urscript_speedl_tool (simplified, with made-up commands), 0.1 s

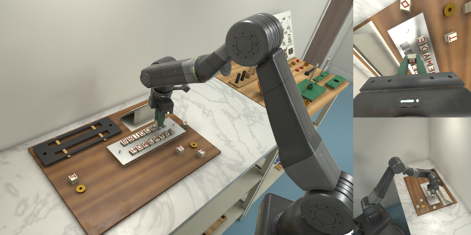R 31 690 816, 1 100 0, 41 -1 -91, 21. Base. Camera 1588, 9 63 77, 99 -14 0

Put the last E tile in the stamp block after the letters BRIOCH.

speedl(in_tool([0.018, -0.029, 0.021, -0.03, 0.01, -0.82]), a=5)
rq_move(255)
set_base([0.000, 0.000, 0.00])
